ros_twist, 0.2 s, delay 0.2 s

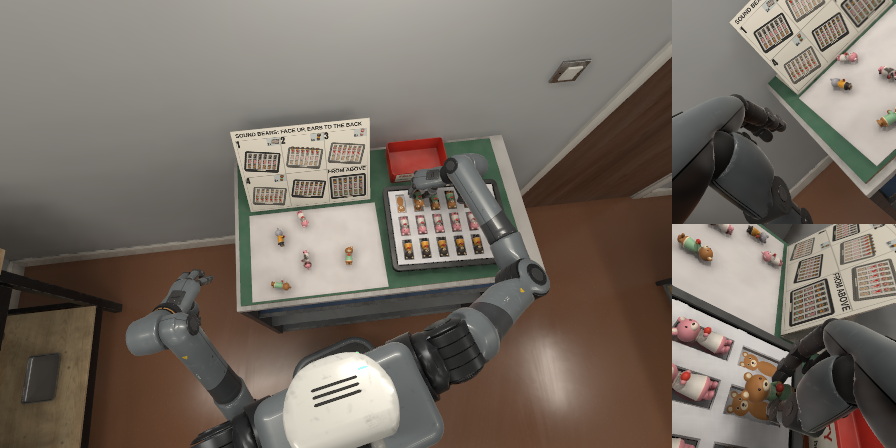R 512 -471 973, 1 0 -100, 56 83 1, 6, tips 17 32 124, 25 63 124, 6 45 64, -14 43 56. L 419 249 1111, 0 -1 -100, -89 45 0, 96, tips 17 13 122, 29 -106 123, 6 -107 125, -18 -107 121. Base. Camera 129 -19 2093, 33 -13 -93, -39 -92 -1

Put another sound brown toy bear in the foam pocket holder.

right_twist: {linear: {x: -0.007, y: -0.018, z: -0.065}, angular: {x: 0.00, y: 0.00, z: -0.22}}
right_gripper: {position: 0.000}
right_thumb: {thumb_x: 0.000, thumb_y: 0.000, thumb_z: 0.000}
right_index: {index_x: 0.000, index_y: 0.000, index_z: 0.000}
right_middle: {middle_x: 0.000, middle_y: 0.000, middle_z: 0.000}
right_ring: {ring_x: 0.000, ring_y: 0.000, ring_z: 0.000}
left_twist: {linear: {x: 0.000, y: 0.000, z: 0.000}, angular: {x: 0.00, y: 0.00, z: 0.00}}
left_gripper: {position: 0.096}
left_thumb: {thumb_x: 0.000, thumb_y: 0.000, thumb_z: 0.000}
left_index: {index_x: 0.000, index_y: 0.000, index_z: 0.000}
left_middle: {middle_x: 0.000, middle_y: 0.000, middle_z: 0.000}
left_ring: {ring_x: 0.000, ring_y: 0.000, ring_z: 0.000}
cmd_vel: {linear: {x: 0.000, y: 0.000}, angular: {z: 0.00}}
